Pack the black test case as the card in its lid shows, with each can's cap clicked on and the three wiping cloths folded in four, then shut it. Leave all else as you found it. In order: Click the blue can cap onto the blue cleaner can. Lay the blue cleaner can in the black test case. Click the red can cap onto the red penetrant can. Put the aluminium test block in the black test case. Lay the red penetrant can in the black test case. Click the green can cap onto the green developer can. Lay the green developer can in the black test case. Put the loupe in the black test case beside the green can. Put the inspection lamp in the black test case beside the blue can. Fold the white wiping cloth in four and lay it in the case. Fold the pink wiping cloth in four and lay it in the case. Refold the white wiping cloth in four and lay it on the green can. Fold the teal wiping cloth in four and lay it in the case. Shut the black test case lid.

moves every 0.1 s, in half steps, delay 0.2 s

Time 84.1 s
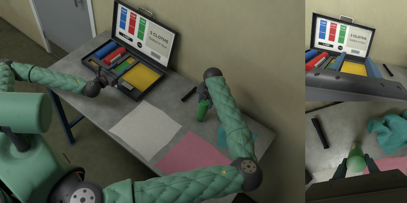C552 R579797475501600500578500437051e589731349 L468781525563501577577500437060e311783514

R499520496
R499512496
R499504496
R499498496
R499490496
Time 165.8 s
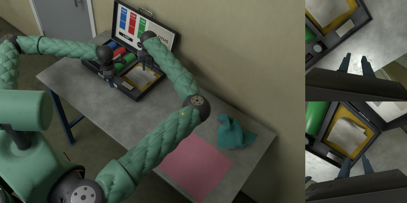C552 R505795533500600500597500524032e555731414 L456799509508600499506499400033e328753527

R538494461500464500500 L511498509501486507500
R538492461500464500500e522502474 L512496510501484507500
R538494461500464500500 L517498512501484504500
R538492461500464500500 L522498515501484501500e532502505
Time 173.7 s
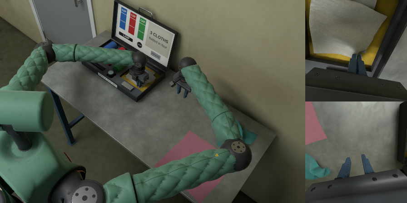C552 R550797491499600500424500565032e583733368 L491827529500600500578500437003e364766529

hold
L496496498
L493490501
L491482505
L491472505500500500497
L489464505
L487460507
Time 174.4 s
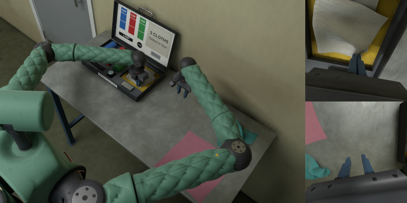C552 R550797491499600500424500565032e583733368 L490825530500600500578500437002e363765530

L488464508500500500508
L490468507
L491476503
L496482501
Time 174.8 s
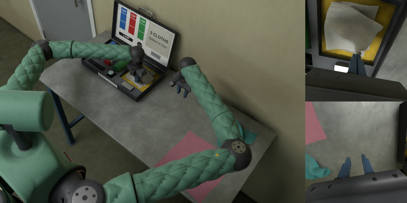C552 R550797491500600500424500565032e583733368 L487817532500600500578500437002e360762530

L499490499
hold
hold
hold
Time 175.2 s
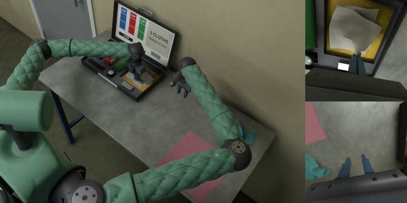C552 R550797491499600500424500565032e583733368 L487815533500600500578500437002e360761530

hold
R494496500 L496492501499500499500
R487498504 L491486505496500496500e497498500
R479498509 L484480509492500491500
R473498512 L481474512490500487500
R466498516 L477470516488500484500
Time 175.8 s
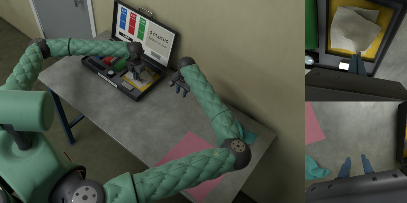C552 R548797492499600500424500565032e583733370 L485813534503600497578496437002e356760531

R463500519 L475466518486500483500
R461500520 L471464522485500481500
R463500519e482508542 L473466520485500481500
R460500519e480506540 L473470520485500481500
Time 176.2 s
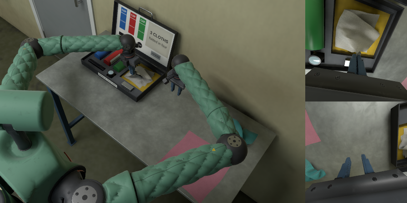C552 R540798496500600500424500565032e580734376 L480807538515598488576480438002e346760530

R461500517e480508540 L471474522485500481500
R463500519e479510542 L468480525484500480500
R463498519e478508543 L468482525482500478500
R463500519 L467490526481500477500
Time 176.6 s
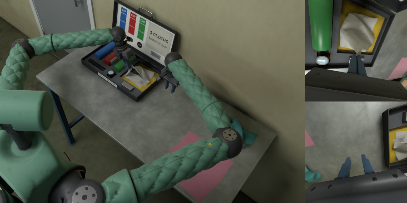C552 R532798501500600500424500565032e577734382 L474802544529593476572463441002e335761527

R463500519 L467492526481500477500
R463498519 L468496525482500478500
R464498517 L468496525484500480500e476514489
R466500516 L470496523485500481500
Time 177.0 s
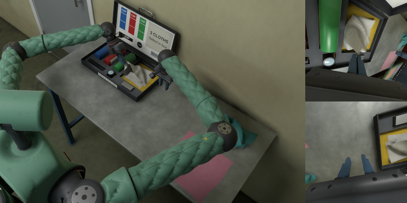C552 R524799506500600500424500565032e574734389 L467801550543583464564444448002e324764524

R471500513 L474496519486500483500
R477498508 L480496514490500487500
R486498505 L487496510493500490500
R493498501 L494496503
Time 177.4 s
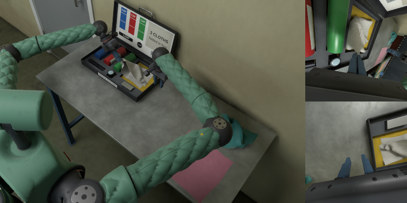C552 R517799509500600500424500565032e571735394 L461800555553573456556431454002e318766522

hold
hold
R500496497
R500496497501500499500
hold
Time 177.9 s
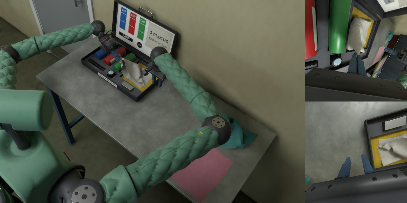C552 R517799510500600500424500565032e570735395 L460800555555571455555430455002e317767521

hold
R494498500
R490500504e487502524
R481502509500502500500
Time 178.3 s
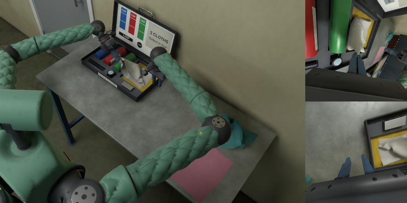C552 R516799510500600500424500565032e570735395 L460800556554571455555430455002e317767521

R477504513500504500500
R471506516500504500500
R470506518500504500500
R467506517
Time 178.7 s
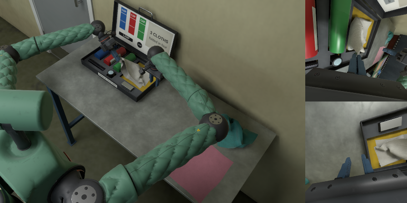C552 R512801513500600500425500566032e567735399 L460800556554571455555430455002e317767521

R468508519500504500500
R468508519501504501500
R467506520503504500500
R467506520501504499500e466510540 L500496497
